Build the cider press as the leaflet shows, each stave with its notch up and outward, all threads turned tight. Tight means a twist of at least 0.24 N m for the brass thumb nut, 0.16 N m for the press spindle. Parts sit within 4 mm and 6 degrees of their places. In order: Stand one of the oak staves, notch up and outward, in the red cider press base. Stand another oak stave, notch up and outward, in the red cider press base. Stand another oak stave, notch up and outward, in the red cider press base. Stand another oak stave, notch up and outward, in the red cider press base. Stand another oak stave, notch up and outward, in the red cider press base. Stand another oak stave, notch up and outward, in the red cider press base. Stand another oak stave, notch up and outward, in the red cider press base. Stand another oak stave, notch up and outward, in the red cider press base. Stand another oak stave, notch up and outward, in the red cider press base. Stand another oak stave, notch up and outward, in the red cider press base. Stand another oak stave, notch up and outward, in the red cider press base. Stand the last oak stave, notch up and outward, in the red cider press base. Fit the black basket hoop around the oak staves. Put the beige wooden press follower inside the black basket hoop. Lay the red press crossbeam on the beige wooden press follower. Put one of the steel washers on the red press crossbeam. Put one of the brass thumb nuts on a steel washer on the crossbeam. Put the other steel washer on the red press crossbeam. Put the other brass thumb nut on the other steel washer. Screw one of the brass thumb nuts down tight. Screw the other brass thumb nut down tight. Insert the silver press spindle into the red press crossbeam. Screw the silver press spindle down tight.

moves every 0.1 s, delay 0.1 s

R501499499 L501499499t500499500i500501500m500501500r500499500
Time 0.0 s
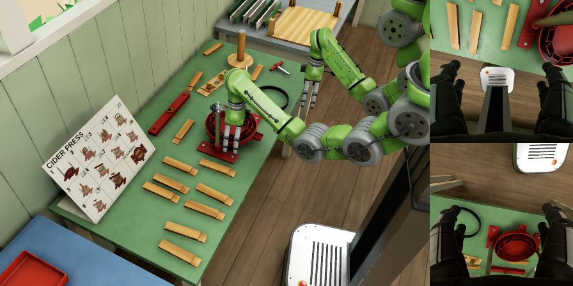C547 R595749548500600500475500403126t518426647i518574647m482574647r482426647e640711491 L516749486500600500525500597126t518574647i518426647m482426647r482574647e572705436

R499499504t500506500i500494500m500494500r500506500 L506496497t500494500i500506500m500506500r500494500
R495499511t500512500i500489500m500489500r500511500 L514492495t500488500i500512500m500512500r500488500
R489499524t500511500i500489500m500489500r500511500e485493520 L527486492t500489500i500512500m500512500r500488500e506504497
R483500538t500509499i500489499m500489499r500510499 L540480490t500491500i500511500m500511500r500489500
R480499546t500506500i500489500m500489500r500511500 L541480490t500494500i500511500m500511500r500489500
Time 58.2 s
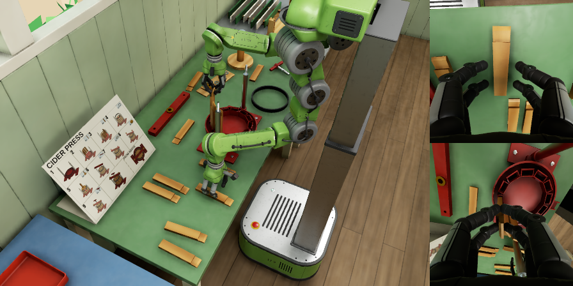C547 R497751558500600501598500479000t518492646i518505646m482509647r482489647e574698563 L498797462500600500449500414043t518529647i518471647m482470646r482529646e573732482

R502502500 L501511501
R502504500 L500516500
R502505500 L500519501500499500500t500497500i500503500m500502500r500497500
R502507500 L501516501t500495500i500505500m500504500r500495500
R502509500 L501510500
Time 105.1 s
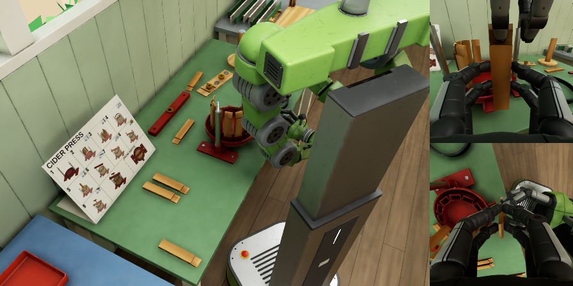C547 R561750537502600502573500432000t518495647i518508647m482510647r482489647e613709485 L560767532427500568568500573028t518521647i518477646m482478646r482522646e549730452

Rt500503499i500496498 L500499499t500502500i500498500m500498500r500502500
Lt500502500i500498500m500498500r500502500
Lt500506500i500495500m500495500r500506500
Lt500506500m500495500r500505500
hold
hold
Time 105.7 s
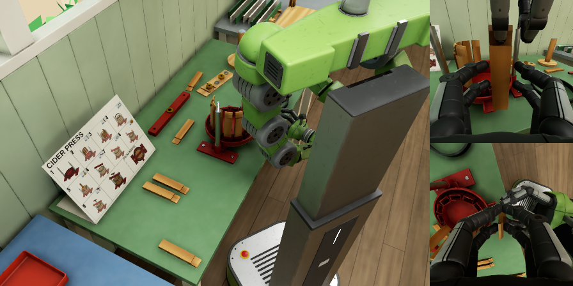C547 R561750537502600502573500432000t518495647i518508646m482509647r482489647e613709485 L560767532427500568568500573041t518528647i518471646m482472646r482529646e549730452

L499500498m500499500
hold
L499499499
Ri500496498
hold
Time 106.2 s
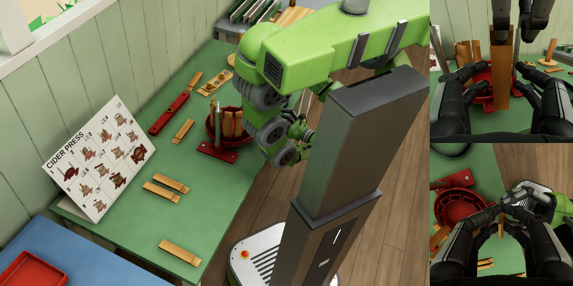C547 R561750537502600503573500432000t518495647i518508646m482509647r482489647e613709485 L560767532427500568568500573043t518529647i518471646m482471646r482529646e549730452

L503500496
L510500490
L512498483502498497500
Rt500502499 L509495477505496492500
L496494476509492484500
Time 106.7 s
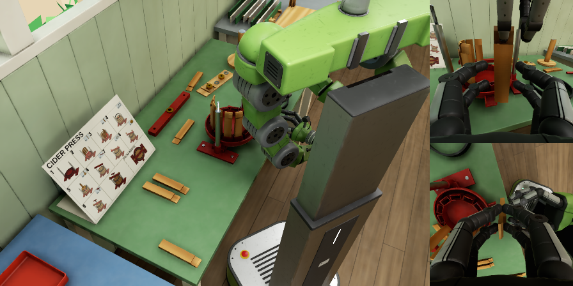C547 R561750537502600502573500432000t518495646i518508646m482509647r482489647e613709485 L563767527426501567567496574043t518529647i518471646m482471646r482529646e551730452

L476493478514486475500
L460496478516480469500
L453503474515476467500
L457507473513476471500
L467508478509479479500
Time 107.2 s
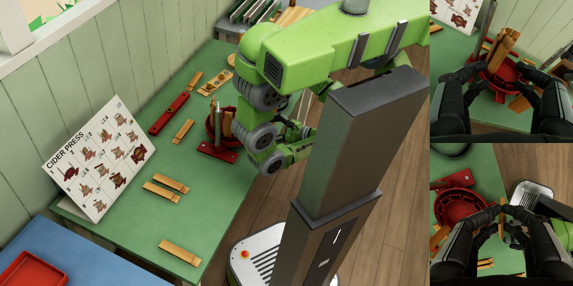C547 R561750537502600502573500432000t518495646i518508646m482509647r482489647e613709485 L547767513415528545528452583043t518529647i518471646m482471646r482529646e539732446

L474507483505482484500
L476506484504484486500
R497499499 L472506482505482485500
R486500500 L461507479506475480500
R473500501500500501500i500497499 L449506477507468475500
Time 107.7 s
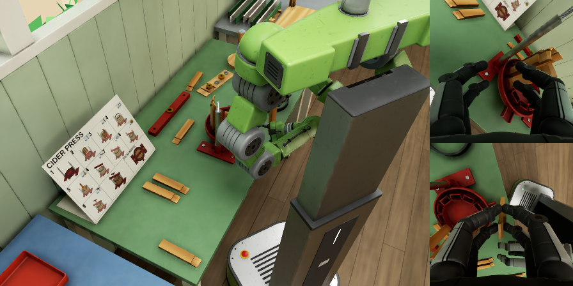C547 R560750537502600502573500432000t518495646i518508646m482509647r482489647e612709485 L532771503417552520482441579043t518529647i518471646m482471646r482529646e529728440

R459501503500499501500 L441504479508464474500
R453501504500499501500 L437502483508463475500
R460500503500499502500 L436500488508463476500
R471500502i500496498 L438500491508465478500
R482500501 L439503493509465480500
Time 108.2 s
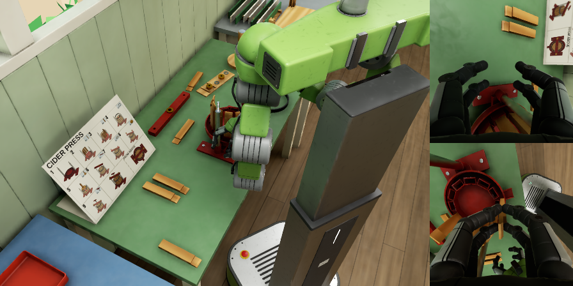C547 R539751539501600502574501433000t518495646i518508646m482509647r482489647e600709494 L501774493451586484416459535043t518529647i518471646m482471646r482529646e524730427

R489499501 L439507494509464481500
R495499500 L440515492510463483500
L442524489510462485500
R500499499 L446531485510460489500
L451535481510459493500
